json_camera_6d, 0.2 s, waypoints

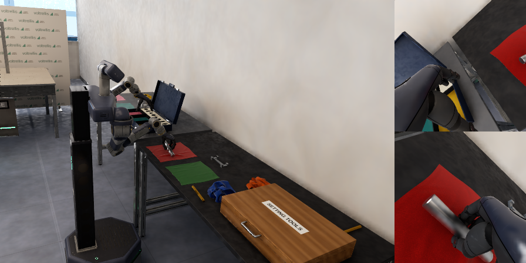R -211 116 2253, -8 93 36, 86 -12 50, 16, tips 14 32 123, 21 61 125, 5 63 125, -13 65 122, -27 60 109. L -392 -159 2362, -8 93 35, -90 8 -43, 96, tips 15 12 123, 21 -106 124, 4 -106 125, -13 -107 122, -28 -104 102. Base. Camera 1799, 8 -93 -35
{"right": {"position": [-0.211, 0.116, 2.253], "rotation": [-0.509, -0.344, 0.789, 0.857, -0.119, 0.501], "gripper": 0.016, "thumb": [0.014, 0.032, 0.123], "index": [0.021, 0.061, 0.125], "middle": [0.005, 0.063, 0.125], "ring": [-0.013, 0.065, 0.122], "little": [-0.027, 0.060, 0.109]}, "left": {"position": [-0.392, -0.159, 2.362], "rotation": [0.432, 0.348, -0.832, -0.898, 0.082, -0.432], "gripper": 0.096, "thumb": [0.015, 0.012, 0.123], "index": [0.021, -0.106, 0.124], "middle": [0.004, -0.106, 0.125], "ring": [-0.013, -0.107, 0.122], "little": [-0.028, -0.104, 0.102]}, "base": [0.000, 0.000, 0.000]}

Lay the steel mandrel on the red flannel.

{"right": {"position": [-0.212, 0.117, 2.254], "rotation": [-0.517, -0.341, 0.785, 0.852, -0.120, 0.509], "gripper": 0.001, "thumb": [0.014, 0.059, 0.112], "index": [0.020, 0.045, 0.119], "middle": [0.005, 0.054, 0.120], "ring": [-0.012, 0.061, 0.120], "little": [-0.028, 0.061, 0.109]}, "left": {"position": [-0.393, -0.159, 2.362], "rotation": [0.432, 0.349, -0.832, -0.898, 0.083, -0.431], "gripper": 0.096, "thumb": [0.015, 0.012, 0.123], "index": [0.021, -0.106, 0.124], "middle": [0.004, -0.106, 0.125], "ring": [-0.013, -0.107, 0.122], "little": [-0.028, -0.104, 0.102]}, "base": [0.000, 0.000, 0.000]}
